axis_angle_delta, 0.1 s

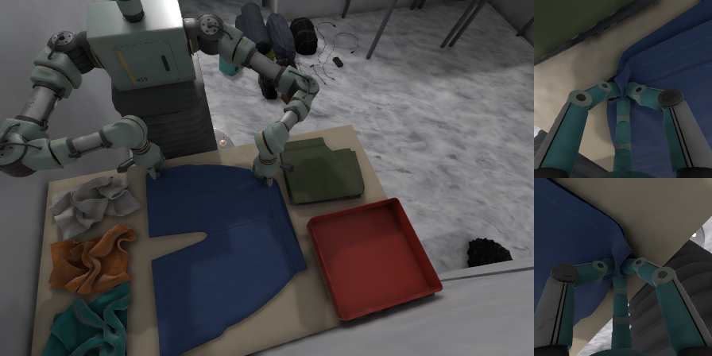R 347 -78 15, 0 1 -100, -100 -1 0, 6, tips 0 -19 145, 9 1 146, -5 -2 146. L 479 305 17, 0 0 -100, 100 0 0, 7, tips 0 12 146, 9 -5 146, -12 -6 146. Base. Camera 886 153 897, -41 16 -90, 27 96 5

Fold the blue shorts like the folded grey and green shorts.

right position: -0.1 -0.1 -0.3; rotation: -0.51 0.75 -0.42 0.2; gripper: 2.5; thumb: 0.0 2.1 -1.2; index: -3.2 -1.4 -2.6; middle: 3.3 -1.4 -2.9
left position: -0.1 0.0 -0.4; rotation: -0.01 0.90 0.43 0.1; gripper: 2.6; thumb: 0.0 -2.7 -1.7; index: -3.1 1.7 -2.7; middle: 3.2 1.8 -2.6
